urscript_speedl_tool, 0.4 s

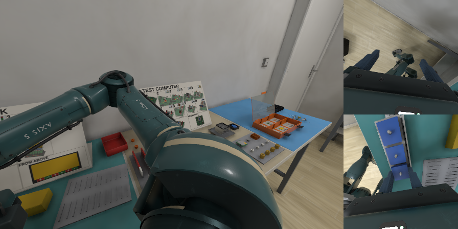R -292 346 99, 0 100 0, -50 1 87, 39. L -233 302 -514, 0 100 0, -70 0 71, 110. Base. Head -74 26. Camera 442, 0 44 90, 100 0 0

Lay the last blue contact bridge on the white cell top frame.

speedl(in_tool([-0.001, 0.001, 0.005, 0.00, 0.00, 0.00]), a=5) # right
rq_move(186) # right
speedl(in_tool([0.000, 0.000, 0.000, 0.00, 0.00, 0.00]), a=5) # left
rq_move(0) # left
set_base([0.000, 0.000, 0.000])
set_head([0.00, 0.00])
